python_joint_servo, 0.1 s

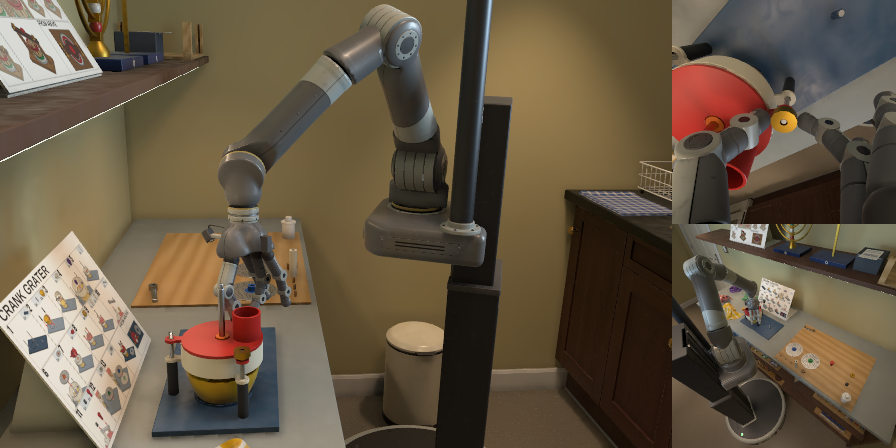R joints -85 34 -36 110 23 52 122, 333 454 152, -4 10 -99, -31 -95 -8, 29, tips 0 -28 176, 30 102 174, 0 25 177, -30 95 176. Torso joints 790. Base. Camera -135 1534 672, 24 -93 -28, -96 -26 3
arm.servo_j([-1.481, 0.592, -0.620, 1.911, 0.394, 0.902, 2.133])
arm.gripper.move(0.029)
arm.move_thumb(0.000, -0.028, 0.176)
arm.move_index(0.030, 0.102, 0.174)
arm.move_middle(0.000, 0.025, 0.177)
arm.move_ring(-0.030, 0.095, 0.176)
torso.move(0.790)
base.move(0.000, 0.000, 0.000)

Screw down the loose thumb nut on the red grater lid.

arm.servo_j([-1.481, 0.592, -0.620, 1.912, 0.395, 0.901, 2.133])
arm.gripper.move(0.036)
arm.move_thumb(0.000, -0.031, 0.176)
arm.move_index(0.030, 0.109, 0.170)
arm.move_middle(0.000, 0.027, 0.177)
arm.move_ring(-0.030, 0.105, 0.171)
